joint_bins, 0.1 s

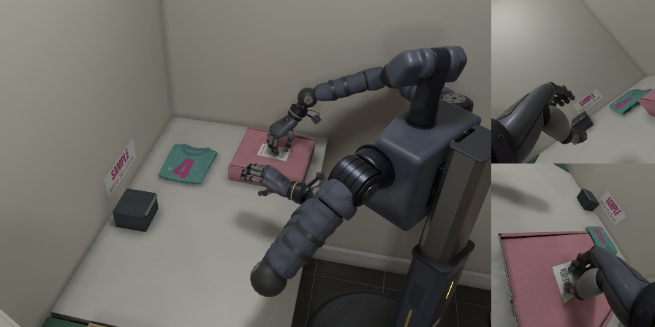R joints 82 29 -102 80 104 -40 -30, 579 -44 82, 0 -1 -100, 31 95 -1, 21, tips 15 29 125, 21 66 126, 4 64 126, -13 63 122, -28 66 109. L joints 8 51 -59 143 -58 -93 82, 421 240 190, 74 27 -62, -58 -21 -79, 70, tips 15 -4 125, 21 -89 125, 4 -89 125, -12 -89 122, -27 -91 108. Torso joints 678. Base. Camera -474 1068 1264, 58 -51 -63, -66 -75 0

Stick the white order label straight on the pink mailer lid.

127 126 130 123 130 126 125 50 128 128 128 128 128 128 128 128 128 128 128 128 128 128 128 128 128 128 128 128 128 128 186 128 128 128 128 128 128 128 128 128 128 128 128 128 128 128 128 128 128 128
